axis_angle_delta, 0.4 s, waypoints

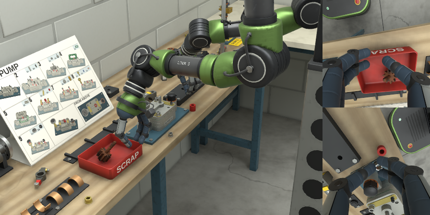R 401 -137 884, -2 0 -100, -91 42 2, 1, tips 0 -9 145, 12 9 147, -12 9 147. L 371 256 893, 0 0 -100, 27 96 0, 20, tips 0 19 145, 12 -18 147, -12 -18 146. Base. Camera -284 1150 1578, 47 -75 -47, -86 -51 -3

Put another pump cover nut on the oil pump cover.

right position: 1.6 9.4 2.2; rotation: 0.03 0.07 1.00 21.7; gripper: 0.0; thumb: 0.0 0.7 -0.3; index: 0.0 -0.7 -0.3; middle: 0.0 -0.8 -0.3
left position: -0.1 0.0 0.0; gripper: 2.0; thumb: 0.0 0.0 -0.1; index: 0.0 -0.1 0.0; middle: 0.0 -0.1 0.0
base: 0.0 0.0 0.0
